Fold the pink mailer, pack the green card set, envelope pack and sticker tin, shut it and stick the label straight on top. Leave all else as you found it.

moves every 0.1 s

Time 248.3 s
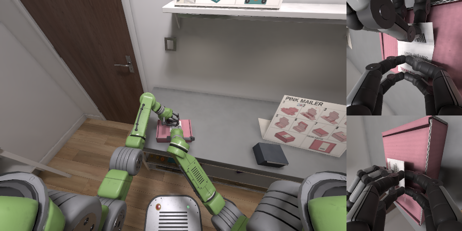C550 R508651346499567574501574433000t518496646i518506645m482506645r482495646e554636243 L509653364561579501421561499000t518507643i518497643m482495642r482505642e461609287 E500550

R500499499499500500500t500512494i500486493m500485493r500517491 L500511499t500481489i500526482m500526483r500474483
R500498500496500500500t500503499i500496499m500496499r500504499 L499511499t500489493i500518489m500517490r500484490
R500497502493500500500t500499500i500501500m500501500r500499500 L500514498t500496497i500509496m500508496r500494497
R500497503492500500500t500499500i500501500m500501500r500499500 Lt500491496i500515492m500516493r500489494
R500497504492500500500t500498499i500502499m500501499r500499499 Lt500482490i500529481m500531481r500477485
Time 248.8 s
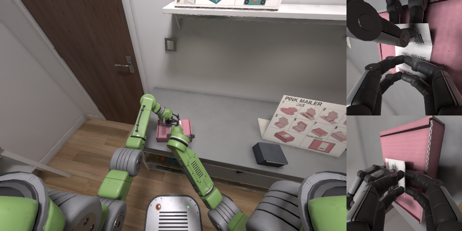C550 R508650347499573568501568427000t518493647i518508646m482508646r482493647e551635247 L509654365561579503421561500000t518505642i518495644m482491644r482501640e461611288 E500550

R500497504492500500500t500498499i500502499m500502499r500498499 Lt500479488i500534476m500536476r500473482
R500498503492500500500t500493500i500507500m500507500r500493500 L502512498498500499500t500479488m500537476
R500498499493500500500t500491500i500511500m500509500r500490500 L502511498i500535476m500538476r500474483
R501499495495500500500i500511501m500507501 Lt500479489m500539475r500474483
R501499494496500500500i500508500 Li500536475r500474482
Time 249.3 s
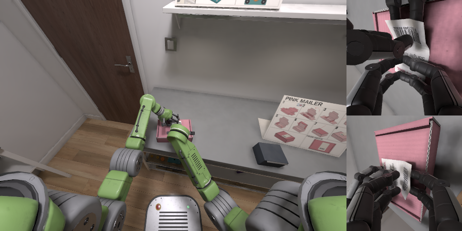C550 R509650347499581559501559419018t518484646i518518647m482517646r482484646e548633252 L509654365561579503421561499000t519503642i518494645m482490646r482498640e461611287 E500550

R501499492496500500500t500498501i500506500 Li500537474m500540473r500473481
R501498491495500500500i500506499 Lt500479488i500538474m500541473
R501498491495500500500i500505499
R501499492i500504499 Li500539473m500542472
R501499494498501499500
